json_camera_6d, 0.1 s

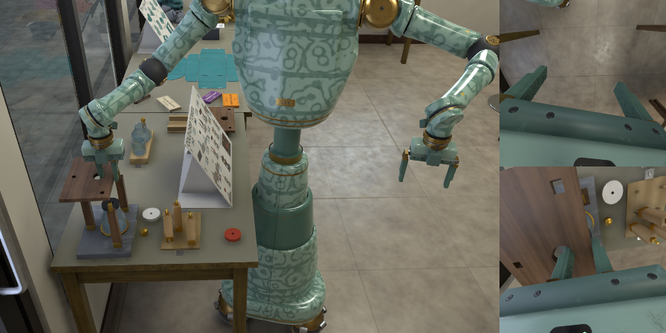R -422 32 1393, 0 82 57, 99 -6 8, 29. L 483 37 1285, -3 82 58, 98 14 -15, 110. Base. Camera 1051, 3 -82 -58
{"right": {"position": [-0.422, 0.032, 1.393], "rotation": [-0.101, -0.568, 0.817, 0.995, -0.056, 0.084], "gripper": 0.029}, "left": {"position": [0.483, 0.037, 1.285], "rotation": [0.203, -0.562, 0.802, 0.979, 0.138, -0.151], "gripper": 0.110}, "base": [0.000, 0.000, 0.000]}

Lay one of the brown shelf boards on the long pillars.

{"right": {"position": [-0.405, 0.041, 1.384], "rotation": [-0.102, -0.568, 0.817, 0.995, -0.055, 0.087], "gripper": 0.000}, "left": {"position": [0.483, 0.037, 1.285], "rotation": [0.203, -0.561, 0.802, 0.979, 0.139, -0.151], "gripper": 0.110}, "base": [0.000, 0.000, 0.000]}
